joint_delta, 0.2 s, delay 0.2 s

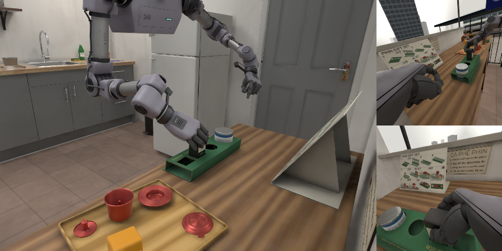R joints -15 1 116 39 -64 7, 395 -130 112, -4 67 -74, 100 5 -2, 35, tips 14 20 124, 23 70 125, 5 70 125, -13 70 122, -32 65 110. L joints -30 70 116 109 -36 -35, 330 331 167, -13 -43 -89, -80 57 -16, 0, tips 33 -78 95, 26 -111 121, 5 -40 64, -11 -38 59, -27 -36 55. Torso joints 573. Base. Camera 852 -766 435, -58 74 -34, 78 63 3

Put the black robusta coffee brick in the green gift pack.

R499501482506514487485t502521495i500490498m500493498r500497499l500500500 L500499500499500500500t500500500i500500500m500501500r500500500l500499500 B500500500
